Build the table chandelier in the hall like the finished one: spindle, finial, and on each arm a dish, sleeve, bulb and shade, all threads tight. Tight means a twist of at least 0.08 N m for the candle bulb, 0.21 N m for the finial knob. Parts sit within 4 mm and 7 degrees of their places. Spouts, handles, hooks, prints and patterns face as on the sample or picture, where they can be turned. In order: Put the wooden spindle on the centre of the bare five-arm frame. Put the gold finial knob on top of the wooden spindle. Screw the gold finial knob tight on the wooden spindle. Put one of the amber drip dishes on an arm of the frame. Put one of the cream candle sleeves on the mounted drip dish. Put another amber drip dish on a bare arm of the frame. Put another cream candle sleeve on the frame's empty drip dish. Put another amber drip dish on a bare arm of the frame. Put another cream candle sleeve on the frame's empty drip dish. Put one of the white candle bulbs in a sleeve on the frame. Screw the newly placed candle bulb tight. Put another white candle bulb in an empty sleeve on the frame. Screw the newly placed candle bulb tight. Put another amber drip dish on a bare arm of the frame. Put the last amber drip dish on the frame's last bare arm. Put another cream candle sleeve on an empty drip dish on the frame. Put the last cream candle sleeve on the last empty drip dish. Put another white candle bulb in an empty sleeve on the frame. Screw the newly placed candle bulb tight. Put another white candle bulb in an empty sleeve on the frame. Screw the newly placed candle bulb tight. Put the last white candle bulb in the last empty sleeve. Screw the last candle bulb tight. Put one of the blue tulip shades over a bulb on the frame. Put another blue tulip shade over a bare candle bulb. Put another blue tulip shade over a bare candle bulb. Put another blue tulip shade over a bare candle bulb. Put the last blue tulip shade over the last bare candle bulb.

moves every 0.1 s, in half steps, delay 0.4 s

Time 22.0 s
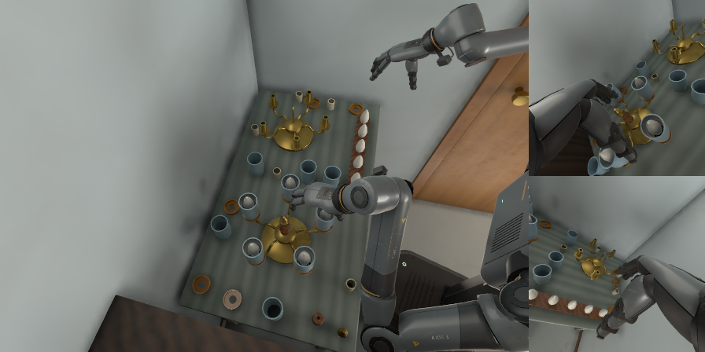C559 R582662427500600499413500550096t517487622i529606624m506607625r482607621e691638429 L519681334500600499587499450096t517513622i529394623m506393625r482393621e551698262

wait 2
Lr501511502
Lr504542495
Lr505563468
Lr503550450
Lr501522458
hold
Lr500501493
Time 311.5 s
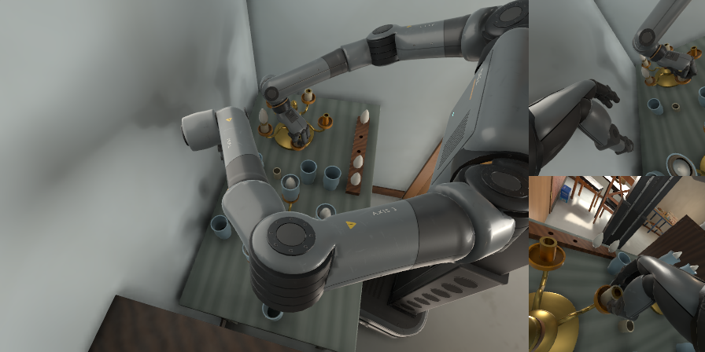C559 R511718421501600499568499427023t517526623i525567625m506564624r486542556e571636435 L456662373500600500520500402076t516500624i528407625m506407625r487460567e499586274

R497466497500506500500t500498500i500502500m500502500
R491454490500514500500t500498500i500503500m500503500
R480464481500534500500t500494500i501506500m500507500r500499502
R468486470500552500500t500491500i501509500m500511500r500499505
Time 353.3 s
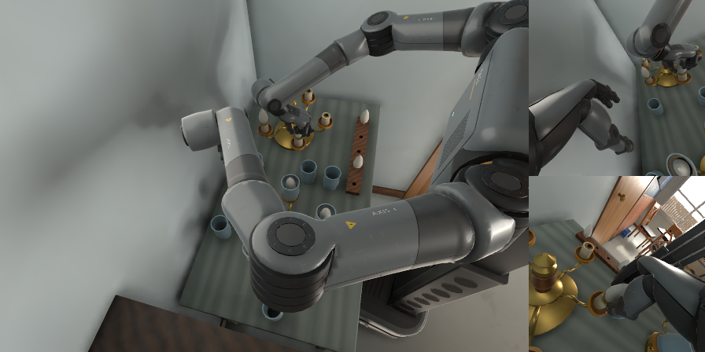C559 R511708421499600500597501474029t516523624i526569625m506569624r487540566e566627436 L456661373500600500520500402076t516500624i528407625m506407625r487460567e499586274

R504500499500600500500t502510498i499493499r500500497
R504500499499602502500t502512498m500496500r500500497e578504554
R504500499499602502500r500500497
R504500499499602502500m500497499
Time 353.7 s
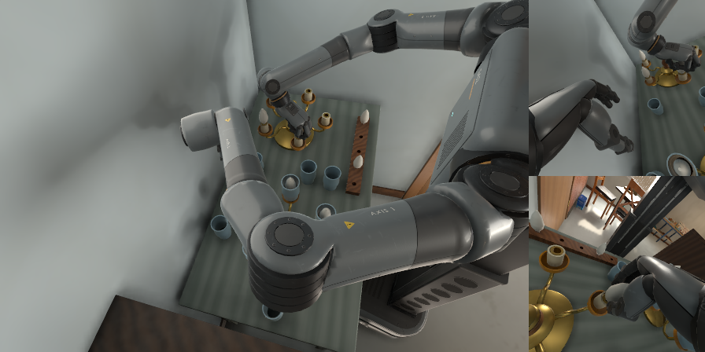C559 R511709421500600501564500423027t516525623i526569624m506568623r487540563e574629442 L456662373500600500520500402076t516500624i528407625m506407625r487460567e499586274

R504500499499600502500r500501498
R504500499501596502500r500501498e578484533
R504500499501592502500
R503502497499586502500e563496515
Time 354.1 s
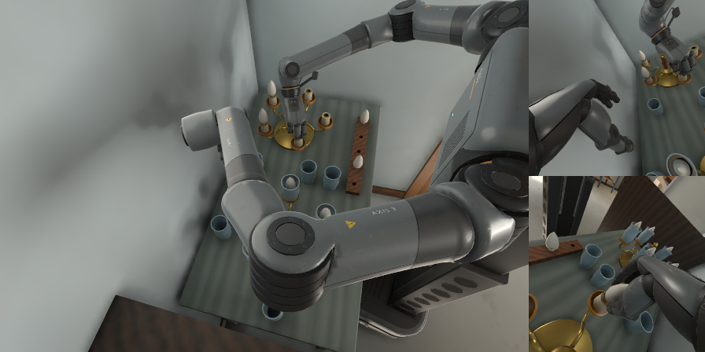C559 R511708421500600501492501400026t516525623i525568624m506567624r487540559e592630453 L456662373500600500520500402076t516500624i528407625m506407625r487460567e499586274

R503502497499580502500i499492499m500496499r500501499e562526499
R503500495499578502500
R501500496501582502500
R501500496501586502500
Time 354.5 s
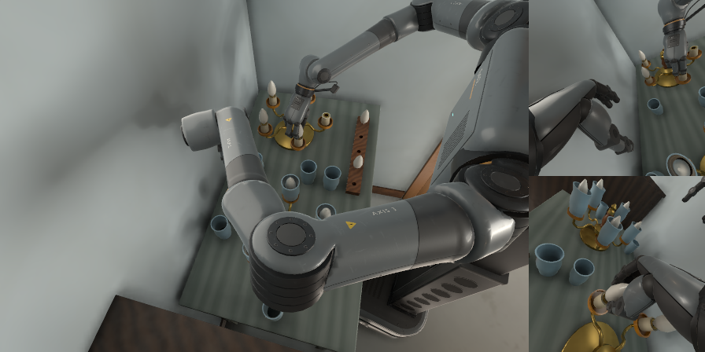C559 R511708421501600501430501429026t516525623i526569624m506567624r487541557e607628459 L456662373500600500520500402076t516500624i528407625m506407625r487460567e499586274

R499500496501594502500t506512497i499493498m500495498r500501500
R499500498502600501500
R499498498502602501500
R499498502502604501500
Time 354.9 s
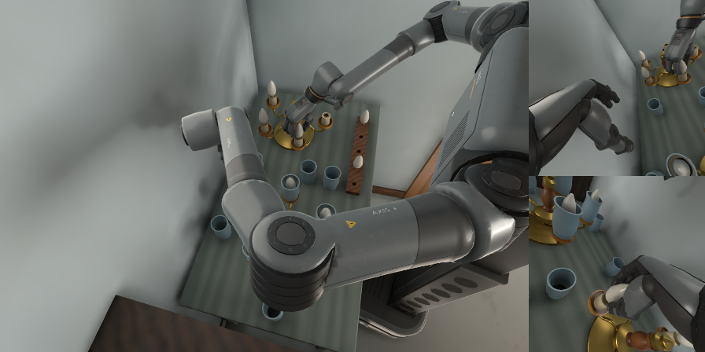C559 R512708421501600499400501492026t514525623i525568625m506568624r486542557e619640453 L456662373500600500520500402076t516500624i528407625m506407625r487460567e499586274

R499498502504604501500
R500498500502602501500
R500496500502588501500e439534432
R498496499502570499500
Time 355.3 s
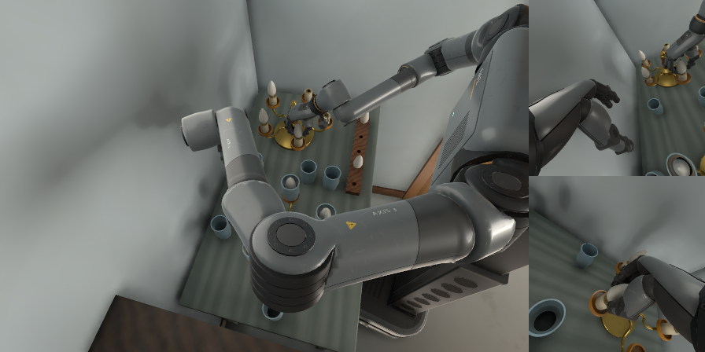C559 R511709421500600499417501556026t516525623i525568625m506568624r486543557e618659437 L456662373500600500520500402076t516500624i528407625m506407625r487460567e499586274

R498496499502542499500
R498496499502516499500t507513497m500497499
hold
hold
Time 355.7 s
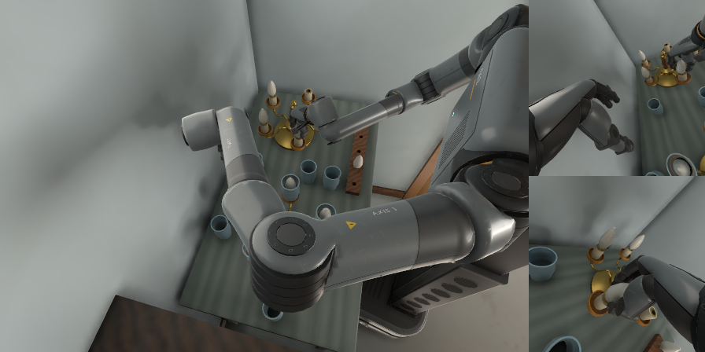C559 R512709422500600500469500595026t515525623i525568625m506566623r486543557e607668422 L456662373500600500520500402076t516500624i528407625m506407625r487460567e499586274

R496498499500496500500t506511498i499494499
R496498499500494500500t502504500i500498500m500499500
R496498499500490500500t499500500i500501500m500501500
R496498499498482501500t500499500m500502500
